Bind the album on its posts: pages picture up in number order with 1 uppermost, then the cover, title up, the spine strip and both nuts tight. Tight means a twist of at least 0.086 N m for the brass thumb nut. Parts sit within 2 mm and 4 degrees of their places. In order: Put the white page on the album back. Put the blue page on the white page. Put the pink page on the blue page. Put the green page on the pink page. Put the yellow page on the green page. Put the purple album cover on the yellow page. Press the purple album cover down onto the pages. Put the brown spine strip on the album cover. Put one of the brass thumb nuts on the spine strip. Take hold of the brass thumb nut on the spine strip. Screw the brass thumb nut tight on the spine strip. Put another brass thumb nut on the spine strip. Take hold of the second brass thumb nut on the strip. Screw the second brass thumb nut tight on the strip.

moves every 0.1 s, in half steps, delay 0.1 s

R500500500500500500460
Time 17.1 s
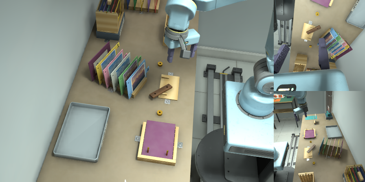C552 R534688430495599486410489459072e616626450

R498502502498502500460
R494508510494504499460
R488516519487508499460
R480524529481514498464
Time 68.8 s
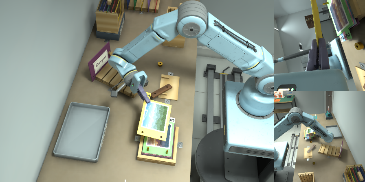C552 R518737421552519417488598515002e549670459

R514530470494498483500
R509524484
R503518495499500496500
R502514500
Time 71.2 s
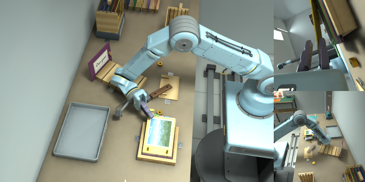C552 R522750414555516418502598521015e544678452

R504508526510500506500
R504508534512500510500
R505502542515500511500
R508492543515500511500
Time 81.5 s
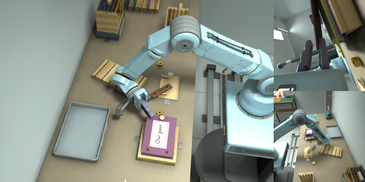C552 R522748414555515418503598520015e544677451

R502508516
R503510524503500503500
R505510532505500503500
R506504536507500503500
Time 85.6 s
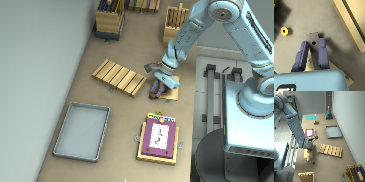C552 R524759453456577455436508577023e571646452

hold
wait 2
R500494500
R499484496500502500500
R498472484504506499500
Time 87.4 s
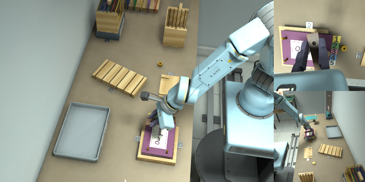C552 R519743407447585502492492599023e598637418

R492510418490528500500
R494516436490524500500
R495520452492518502500
R496518472494508501500
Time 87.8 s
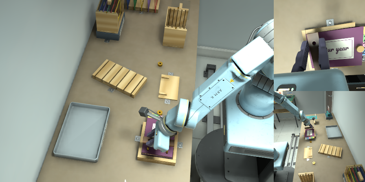C552 R518746391448585508513499599023e597642407

R500512490498502500500
hold
R500502500
hold
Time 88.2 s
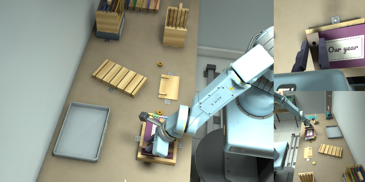C552 R518748388448585508515500599023e596645403

hold
R500502500
R500504500
R500508500502500500500
R500510500
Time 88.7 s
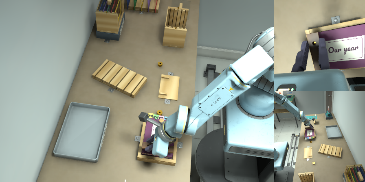C552 R518748388448585508515500599023e596645402

R500512500
R500512500
R500516500502500500500
R500516500
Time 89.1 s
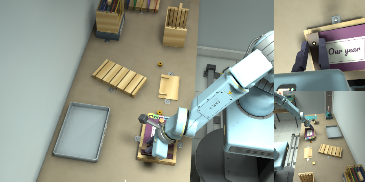C552 R518751388448585508515499599023e595647400

R500514500
R500510500
R500504500
hold
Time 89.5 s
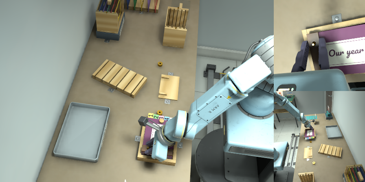C552 R518754388448585509515499599023e595648398

hold
R500500500500500500510
hold
hold
hold
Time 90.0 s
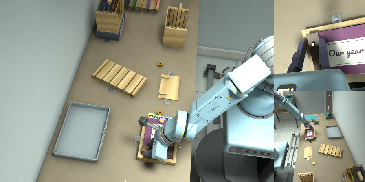C552 R518754388448585509515499599033e595649398

R500498500
R500492502
R501480504500498500500
R502466508504494501500
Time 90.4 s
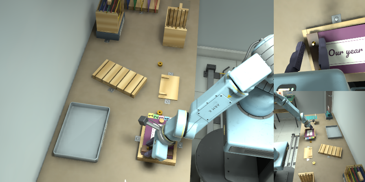C552 R518752388448585509515499599033e595648398

R503456514513484501500
R507454521523466503500
R507462531534452505500
R510474535543442507500
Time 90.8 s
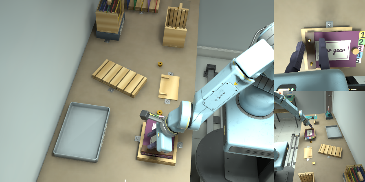C552 R519743392444583509496486599033e599642405

R510484537546440506500
R511490528542450503500
R505492523533462503500
R505494521529468502500
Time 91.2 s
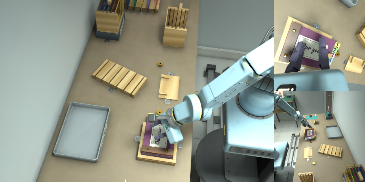C552 R521740399437577511460456580033e605640405

R507496521531466501500
R509498529541454501500e501490520
R513496538555438500500e491482541
R512494542563432496500e494482538
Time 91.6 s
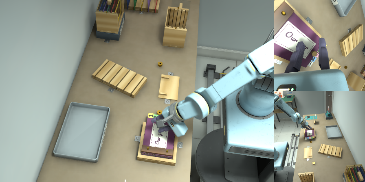C552 R522739405433573511439437548033e608639405

R513498538568430493500e499488525
R512502536568430491500e502494516
R512504536569428487500
R512506534568428485500
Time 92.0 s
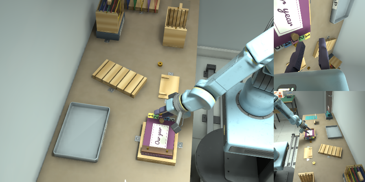C552 R525739414430571510429434475033e608636411

R513508530563430482500
R512512528561428478500
R512514526560426474500
R512518524557426471500
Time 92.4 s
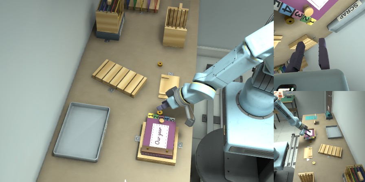C552 R528741421436576508454471416033e607635414

R511518520552424468500
R510520518546422467500
R510520516540422466500
R509520514534428468500
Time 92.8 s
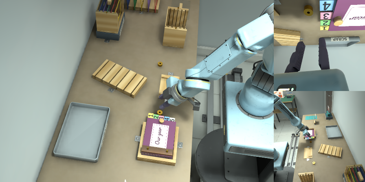C552 R530745425451587506509512401033e604634419

R508520510526434471500
R508518508521440473500
R506516509515442474500e465504547
R508518506511444475500
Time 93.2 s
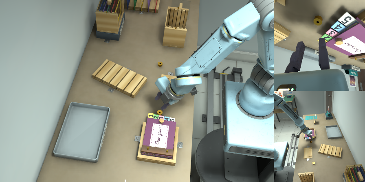C552 R532749427469595503559522422033e596634430

R508520506509444475500
R508522506508442474500
R508524506506436472500
R508524506504438472500
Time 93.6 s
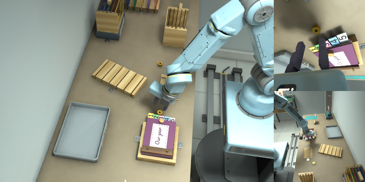C552 R534753429487599500589512457033e588636439

R506518507501454479500
R505510503500474490500
R502504502499490496500
hold
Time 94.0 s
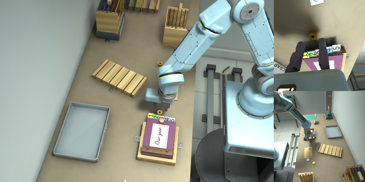C552 R535757430500600500599500485033e580640445

R500500500500500500500
hold
R500502498
R498508498
R498516498
R496524501
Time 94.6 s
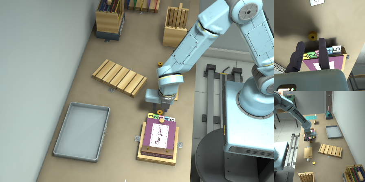C552 R535758430500600500599500485033e580640445

R496526501
R496524501
R496516499
R498510500
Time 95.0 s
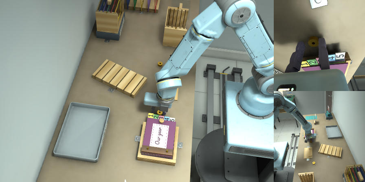C552 R534763430500600500599500485033e575643444

R498504500
hold
hold
R500500500500500500467
hold
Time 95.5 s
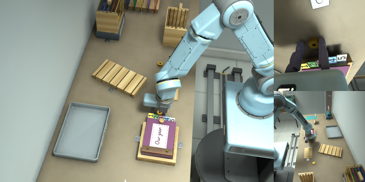C552 R533764430500600500599500485033e574644444

hold
hold
hold
hold
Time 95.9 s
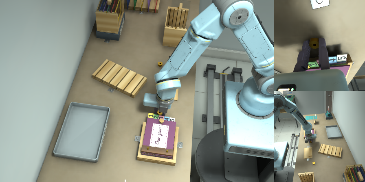C552 R533764430500600500599500485020e574644444

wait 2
R500492500
R500480500
R500462500
R499446496500496500500
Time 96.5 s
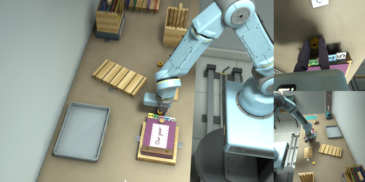C552 R533762430500600500599500485019e576643444

R495438487500480500500
R488438474500464500500
R483448459500442500500
R477460446500422500500
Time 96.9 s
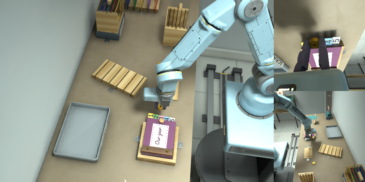C552 R532749427499600500600501500019e583638446

R476472438500412498500
R473480434500406498500
R473488436500404500500
R473494434498404500500e467522489
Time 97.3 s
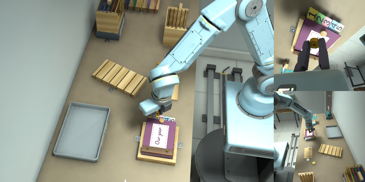C552 R527742414500600500580500561019e581640446

R475500434498406500500
R475506434500404500500
R474512438500408500500
R476518440500412500500
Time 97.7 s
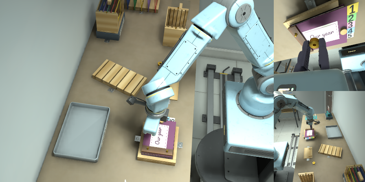C552 R521742399500600500518500598019e572645443

R481524451500430500500
R486524466500450500500
R492520481498472500500
R498514492498488500500
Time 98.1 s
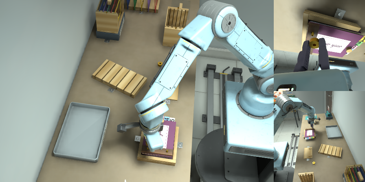C552 R517746389500600500465500594019e563653440

hold
R500502500
hold
hold
R500504500
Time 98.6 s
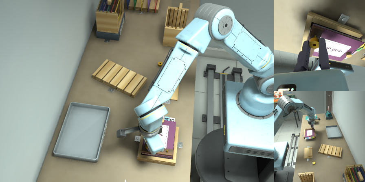C552 R517748387500600499460500591019e562655440

R502508500
R502510500
R500508500
R500508500
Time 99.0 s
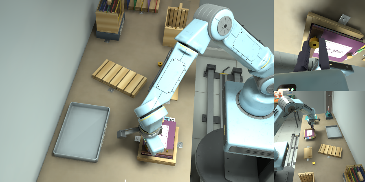C552 R517749387500600499460500592019e562655440

R500508500
hold
R500504500500504500500
R502504502500528500500
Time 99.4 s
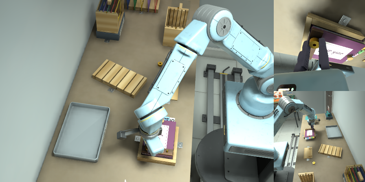C552 R517751387500600499460500592019e561656440

R504504501500558500500
R508504500500586500500
R510504500500602500500
R510504498500610500500
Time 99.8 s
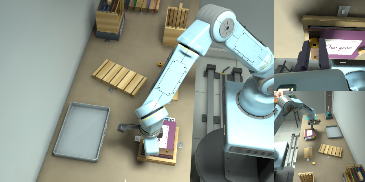C552 R518751388500600499498501600019e563654437

R509504496500610500500
R507504494500612500500
R506504492500612500500
R504504491500612500500
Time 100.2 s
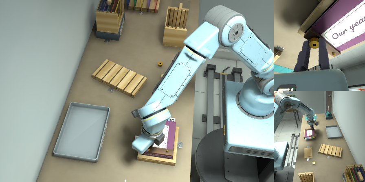C552 R520751387500600499573501568019e568651431

R502504491500614500500e521496456
R500504490500616500500
R498504490500618500500
R496502491500618500500
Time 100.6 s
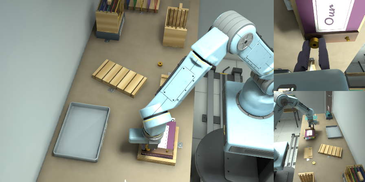C552 R520751385500600499599500489019e572650422

R494502493500618500500
R493502495500616498500
R491504496500616498500
R491504498500616500500
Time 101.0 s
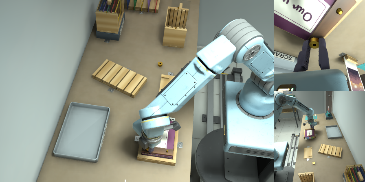C552 R519751383500600499554499416019e576651414

R490502500500616500500
R490502502500616500500
R491502504500616500500e517516455
R493502506500616500500
